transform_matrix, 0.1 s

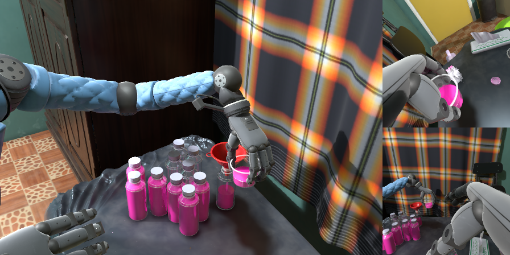R 485 -80 389, -8 75 -66, 84 41 36, 96, tips 17 -13 122, 29 106 123, 6 107 125, -18 107 121. L 707 340 221, -4 -13 -99, -78 63 -5, 53, tips 17 -11 124, 26 -78 124, 6 -83 125, -15 -76 121. Camera 747 -378 791, -19 82 -53, 97 23 0
right matrix: -0.540 0.838 -0.080 0.485 0.523 0.409 0.748 -0.080 0.659 0.362 -0.659 0.389; gripper: 0.096; thumb: 0.017 -0.013 0.122; index: 0.029 0.106 0.123; middle: 0.006 0.107 0.125; ring: -0.018 0.107 0.121
left matrix: -0.627 -0.778 -0.037 0.707 -0.769 0.626 -0.129 0.340 0.124 -0.052 -0.991 0.221; gripper: 0.053; thumb: 0.017 -0.011 0.124; index: 0.026 -0.078 0.124; middle: 0.006 -0.083 0.125; ring: -0.015 -0.076 0.121

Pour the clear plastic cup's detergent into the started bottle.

right matrix: -0.540 0.838 -0.081 0.485 0.523 0.409 0.748 -0.080 0.659 0.361 -0.659 0.389
left matrix: -0.702 -0.708 0.075 0.715 -0.712 0.698 -0.079 0.369 0.004 -0.109 -0.994 0.242; gripper: 0.038; thumb: 0.019 -0.031 0.122; index: 0.026 -0.066 0.123; middle: 0.006 -0.074 0.123; ring: -0.015 -0.075 0.121
